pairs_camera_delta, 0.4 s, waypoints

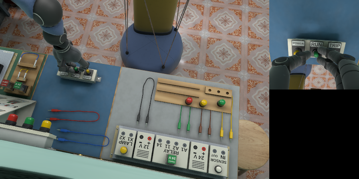R -265 -98 968, 2 35 94, -98 -17 8, 15, tips 0 -19 176, 15 18 178, -15 18 178. Base. Camera 949, -2 -34 -94

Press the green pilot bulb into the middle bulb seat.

position x=-19 y=-10 z=-16 grip=-1 thumb thumb_x=+0 thumb_y=+0 thumb_z=+0 middle middle_x=+0 middle_y=+0 middle_z=+0 | base forward=+0 left=+0 turn_left=+0.0
